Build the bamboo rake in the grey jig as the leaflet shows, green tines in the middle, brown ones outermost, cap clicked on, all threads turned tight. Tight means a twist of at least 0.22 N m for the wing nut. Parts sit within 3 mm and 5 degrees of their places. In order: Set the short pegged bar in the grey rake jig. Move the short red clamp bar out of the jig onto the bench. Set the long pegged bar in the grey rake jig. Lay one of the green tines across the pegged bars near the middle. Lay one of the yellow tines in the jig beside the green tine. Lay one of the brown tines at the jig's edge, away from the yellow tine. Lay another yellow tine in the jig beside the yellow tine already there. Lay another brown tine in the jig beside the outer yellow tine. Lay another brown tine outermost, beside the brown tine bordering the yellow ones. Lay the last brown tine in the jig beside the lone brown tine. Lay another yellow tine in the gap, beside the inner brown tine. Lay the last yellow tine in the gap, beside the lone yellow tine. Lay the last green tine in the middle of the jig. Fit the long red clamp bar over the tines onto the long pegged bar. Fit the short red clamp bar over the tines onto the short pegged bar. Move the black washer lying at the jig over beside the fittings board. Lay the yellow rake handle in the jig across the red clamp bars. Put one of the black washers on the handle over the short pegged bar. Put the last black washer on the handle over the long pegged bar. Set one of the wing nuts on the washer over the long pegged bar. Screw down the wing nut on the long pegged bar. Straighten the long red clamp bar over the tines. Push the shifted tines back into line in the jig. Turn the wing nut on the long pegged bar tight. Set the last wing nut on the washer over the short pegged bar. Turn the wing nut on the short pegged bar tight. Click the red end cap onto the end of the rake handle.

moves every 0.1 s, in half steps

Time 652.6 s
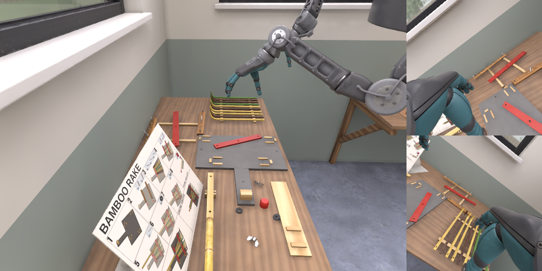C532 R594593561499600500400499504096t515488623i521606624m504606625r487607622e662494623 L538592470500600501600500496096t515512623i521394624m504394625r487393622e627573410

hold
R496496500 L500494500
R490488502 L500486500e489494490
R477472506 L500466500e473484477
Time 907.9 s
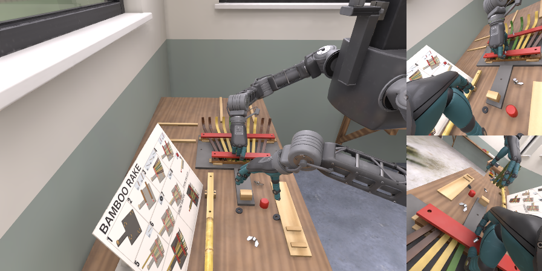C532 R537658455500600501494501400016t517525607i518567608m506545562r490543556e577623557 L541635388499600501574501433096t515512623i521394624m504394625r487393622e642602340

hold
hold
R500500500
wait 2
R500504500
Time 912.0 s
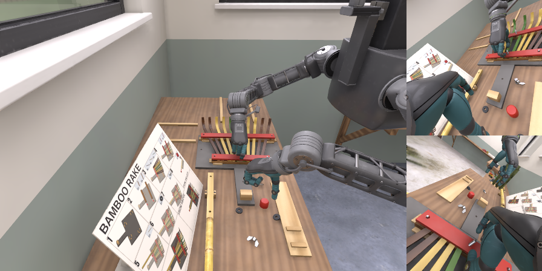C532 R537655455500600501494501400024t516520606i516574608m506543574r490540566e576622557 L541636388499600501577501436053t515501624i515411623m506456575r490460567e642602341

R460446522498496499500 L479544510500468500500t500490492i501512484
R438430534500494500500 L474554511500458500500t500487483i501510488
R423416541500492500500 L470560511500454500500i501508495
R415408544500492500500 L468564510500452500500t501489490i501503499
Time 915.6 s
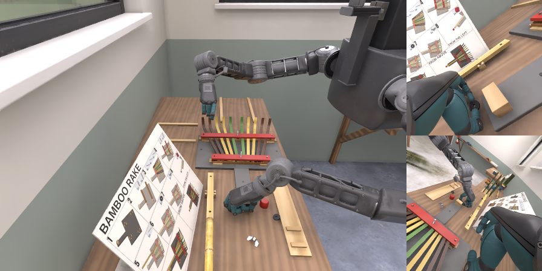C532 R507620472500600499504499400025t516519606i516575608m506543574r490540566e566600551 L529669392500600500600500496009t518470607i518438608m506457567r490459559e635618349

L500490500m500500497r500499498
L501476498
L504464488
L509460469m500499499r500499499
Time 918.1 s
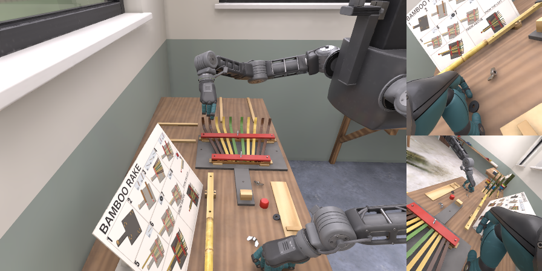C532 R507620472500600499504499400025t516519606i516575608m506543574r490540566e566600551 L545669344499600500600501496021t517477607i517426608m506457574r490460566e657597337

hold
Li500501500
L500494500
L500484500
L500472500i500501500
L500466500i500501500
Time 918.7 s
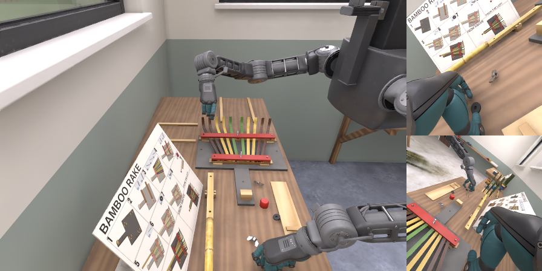C532 R507620472500600499504499400025t516519606i516575608m506543574r490540566e566600551 L545666345499600500600501496020t517477607i517428608m506457574r490460566e657595337

L501470498
L500478500
L500490500
hold
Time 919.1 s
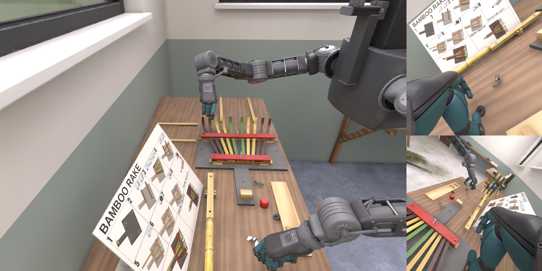C532 R507620472500600499504499400025t516519606i516575608m506543574r490540566e566600551 L546662344499600500600501496020t517477607i517428607m506457574r490460566e658593336

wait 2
Lt500501500i500499502m500500501
Lt501506508i500492511m499499512
Lt501517516i501480517m499489532
Lt501527515i505472513m499461546
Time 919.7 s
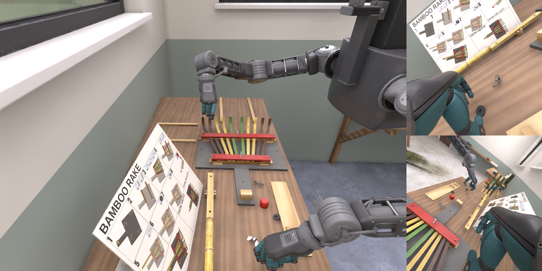C532 R507620472500600499504499400025t516519606i516575608m506543574r490540566e566600551 L546662344499600500600501496033t518485616i516417620m505456590r490460566e658593336

Lt500527507m501441536
Lt498516501m501457516
Lt497506499i503496499m501475501
Lt498503499m501490499
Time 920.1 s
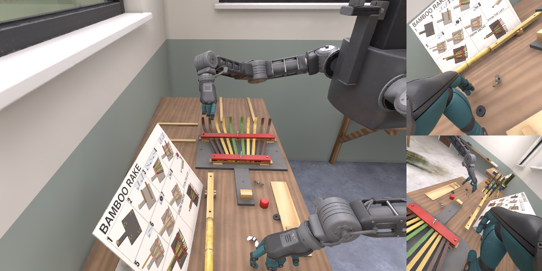C532 R507620472500600499504499400025t516519606i516575608m506543574r490540566e566600551 L546662344499600500600501496096t516510624i522396625m506400625r490460566e658593336

hold
hold
L499488502t500494501i500503501m500504500
L495476502t500483501i500512501m500513500
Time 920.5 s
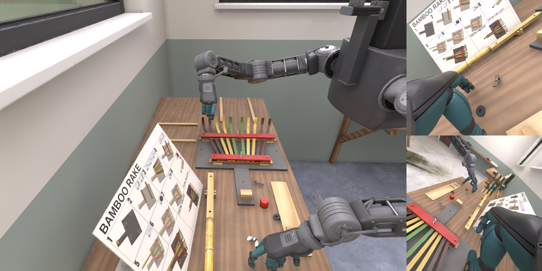C532 R507620472500600499504499400025t516519606i516575608m506543574r490540566e566600551 L546661345499600500600501496096t515511623i523395625m507395625r490460566e658593336

L479460510t500484501m500513500
L462456521t499487500i501511499m500512500
L445466533t499486500i501510499m500512500
L434484538t500485500i500512500m500512500
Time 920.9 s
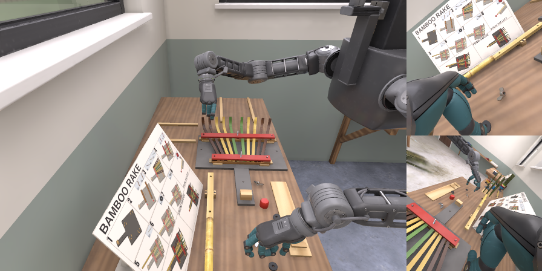C532 R507620472500600499504499400025t516519606i516575608m506543574r490540566e566600551 L539653348499600500600501496064t515491624i524412625m507412625r490460566e653597337

L429496542t500486500i500513500m500512500
L427500541i500513500m500512500
L427500541t500499500i500507500m500505500
L427500541t500499500i500505500m500505500e427528533
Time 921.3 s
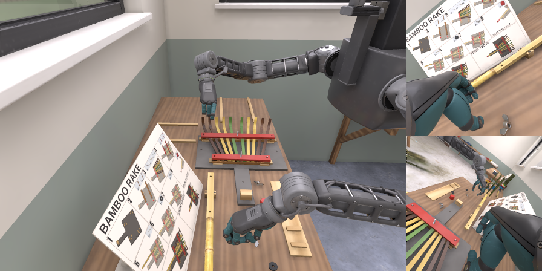C532 R507620472500600499504499400025t516519606i516575608m506543574r490540566e566600551 L524653357500600501600500496037t515478624i524427625m507427625r490460566e638607343

L429500542i499500500m500501500e429520533
L429500542t501494499i500502500m500503499r500500498
L430504541t500499500i500501500m500501500r501500500
L436506537t500496500i500503500m500503500r500500499
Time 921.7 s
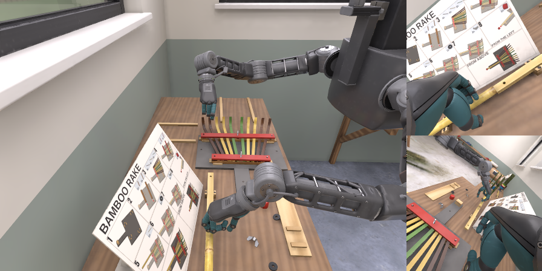C532 R507620472500600499504499400025t516519606i516575608m506543574r490540566e566600551 L509653366500600501600500496031t515475624i524429625m506429625r490460565e623611351

L454512528t500499500i500501500m500500501r500500501
L474514516t500501500
L490510506
L497504501
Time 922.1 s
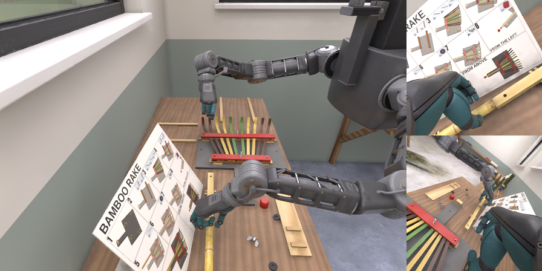C532 R507620472500600499504499400025t516519606i516575608m506543574r490540566e566600551 L503655370500600500600500496031t515476624i524430625m507429626r490460566e617613356

hold
hold
L501512498
L501522498
L500530500502502501500
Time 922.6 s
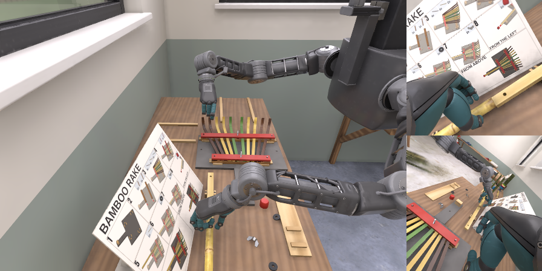C532 R507620472500600499504499400025t516519606i516575608m506543574r490540566e566600551 L503657370499600500600501496032t515476624i524430625m507429626r490460566e617613356

L500526500t500496500i500504500m500506500
L500518500
Lt500496500i500504500m500506499
L500500500t500497500i500504500m500506499
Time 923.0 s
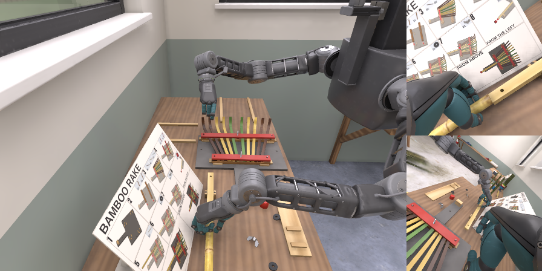C532 R507620472500600499504499400025t516519606i516575608m506543574r490540566e566600551 L503661370499600501600501495023t515472624i524434625m507435625r490460566e617615357

Lt500497500i500504500m500505500
Lt500497500i500504500m500499500
Lt500501500i500504500m500499500
Lt500499500i500501500m500501500
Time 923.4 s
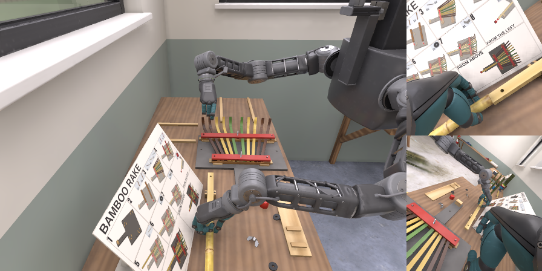C532 R507620472500600499504499400025t516519606i516575608m506543574r490540566e566600551 L503661370499600501600501495020t515472624i524438626m507437625r490460566e617615357

Lt501491498i499503499m499506499r500500499
Lt501482495i499506498m499509497r500500497
Lt502478492i499510496m499511495
Lt502480493r500500497
Lt502480493i498511496m500511495r500500497
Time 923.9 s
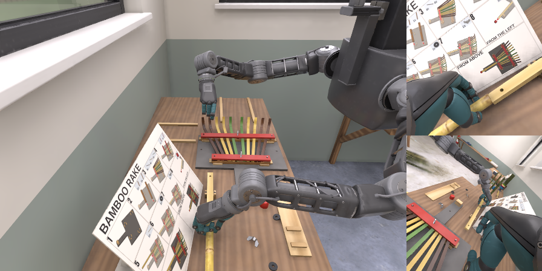C532 R507620472500600499504499400025t516519606i516575608m506543574r490540566e566600551 L503661370499600501600501495016t515469624i524438625m506439625r490460563e618615357

Li498510497
Lr500500497
hold
L500498500r500499497
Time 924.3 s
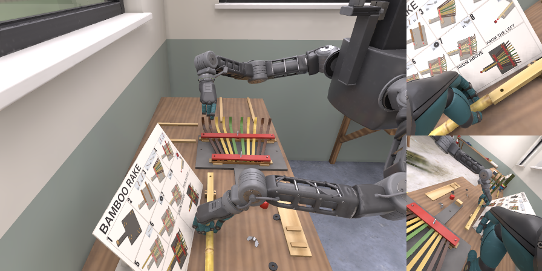C532 R507620472500600499504499400025t516519606i516575608m506543574r490540566e566600551 L503661370499600501600501495016t515469624i524439625m507439625r490460559e617615357

L500488500
L500474500
L498458499r500499499
L502446505
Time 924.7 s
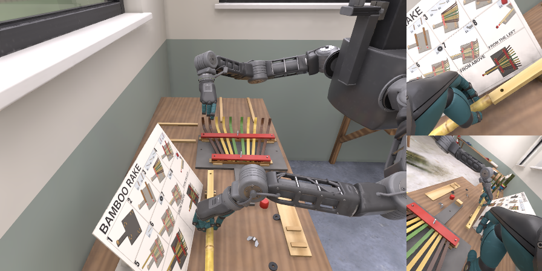C532 R507620472500600499504499400025t516519606i516575608m506543574r490540566e566600551 L503656370499600501600501495016t515469624i524439625m507439625r490458557e617613356

L512432529
L527428557r500499499
L542444589e514488485
L554466610e514496489
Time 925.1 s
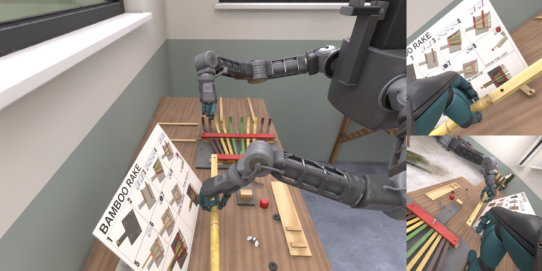C532 R507620472500600499504499400025t516519606i516575608m506543574r490540566e566600551 L508643380498600501600502495016t515469624i524439625m507439625r490457556e619610353

L559484622e508506497
L561494623501500498500e503512504
L561498623
L558498624
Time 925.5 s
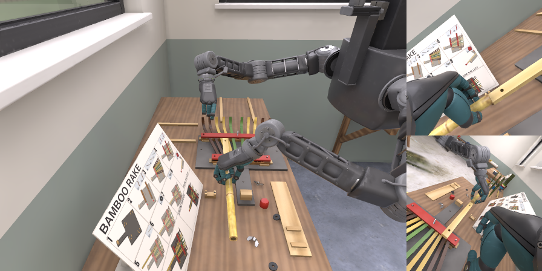C532 R507620472500600499504499400025t516519606i516575608m506543574r490540566e566600551 L521641405499600501600501495016t515469624i524439625m507439625r490457556e620612354

L558502624
L557504621
L551506607
L544508590
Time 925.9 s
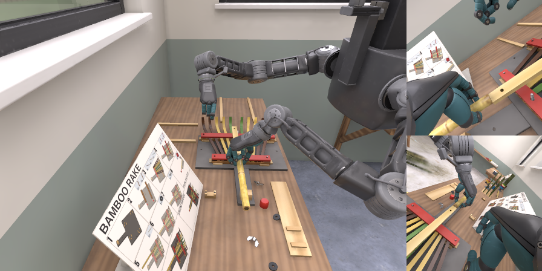C532 R507620472500600499504499400025t516519606i516575608m506543574r490540566e566600551 L533642429499600501600501495016t515469624i524439625m507439625r490457556e615618360

L530512560
L518512536
L506510514
hold
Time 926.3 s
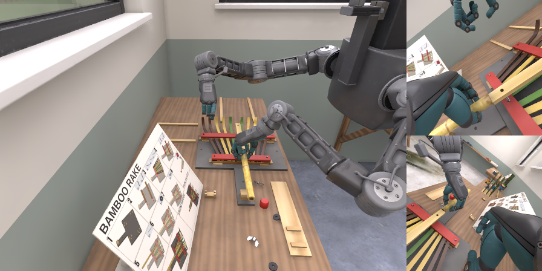C532 R507620472500600499504499400025t516519606i516575608m506543574r490540566e566600551 L537644439499600501600501495016t515469624i524439625m507439625r490457556e613621364

hold
hold
hold
L500504500
L500510500e504498493
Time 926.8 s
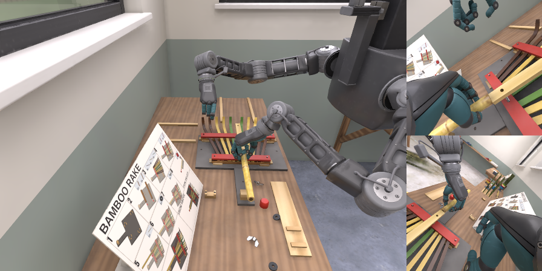C532 R507620472500600499504499400025t516519606i516575608m506543574r490540566e566600551 L537645439500600501600501495016t515469624i524439625m507439625r490457556e613621364

L501516498501500503500
L501514498
L502514501
L499512502
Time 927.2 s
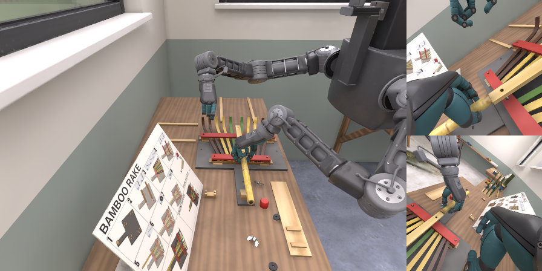C532 R507620472500600499504499400025t516519606i516575608m506543574r490540566e566600551 L537648438498600501600502495016t515469624i524439625m507439625r490457556e615621363

L498512499
L500510500
hold
L500502500
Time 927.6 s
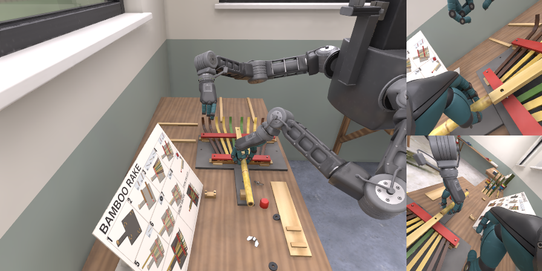C532 R507620472500600499504499400025t516519606i516575608m506543574r490540566e566600551 L537650438498600501600502495016t515469624i524439625m507439625r490457556e615622363

hold
hold
L500504500
L500510500
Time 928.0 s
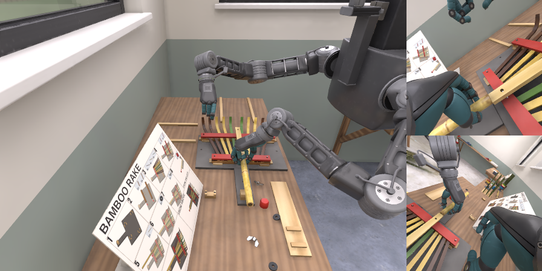C532 R507620472500600499504499400025t516519606i516575608m506543574r490540566e566600551 L537650438498600501600502495016t515469624i524439625m507439625r490457556e615622363

L500518500
L500520500
L500518500
L500514500t501485496i499508498m499508497
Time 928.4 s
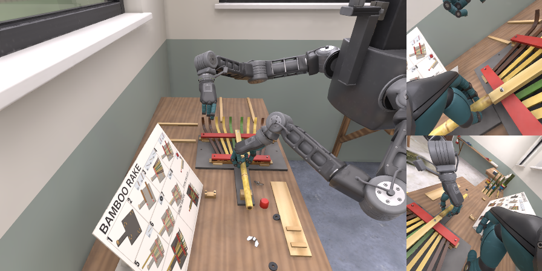C532 R507620472500600499504499400025t516519606i516575608m506543574r490540566e566600551 L537654438498600502600502495016t515469624i524439625m507439625r490457556e616623363

L500508500t500495499i500503499m500503499
Lt500501500i500499500m500499500
Lt500503500i500497500m500497500
Lt500504500i500495500m500495500
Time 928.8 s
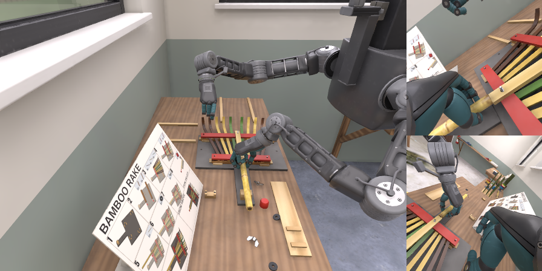C532 R507620472500600499504499400025t516519606i516575608m506543574r490540566e566600551 L537655438498600502600502495021t515472624i524436625m506436625r490457556e617624363

Lt500506500i500493500m500492500r500502504
Lt500503500i500495500m500494500r500501505
Lm500497500r500501506
Lr500501506
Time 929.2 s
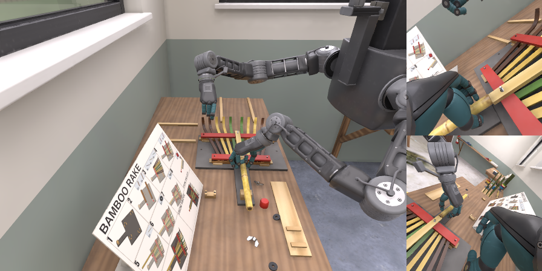C532 R507620472500600499504499400025t516519606i516575608m506543574r490540566e566600551 L537655438498600502600502495031t515476624i524431625m507430625r490459562e617624363

hold
Lr500501503
L500492500
L500484500
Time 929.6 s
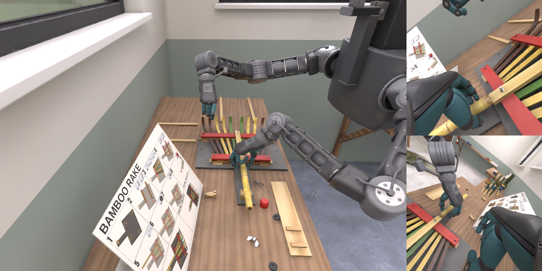C532 R507620472500600499504499400025t516519606i516575608m506543574r490540566e566600551 L537654438498600502600502495031t515476624i524430625m507430625r490460566e616624363

L500480500
L500482500
L500488500
hold
